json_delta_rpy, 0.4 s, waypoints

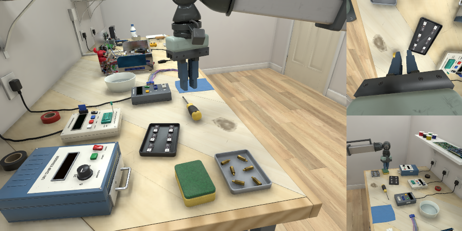R 791 453 163, 0 0 -100, 51 86 0, 16. Camera 498 894 365, 55 -68 -49, -80 -60 -7

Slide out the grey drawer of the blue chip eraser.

{"arm": {"position": {"x": 5.6, "y": 146.4, "z": -12.9}, "rotation": {"roll": 0.3, "pitch": -0.1, "yaw": -12.5}}}
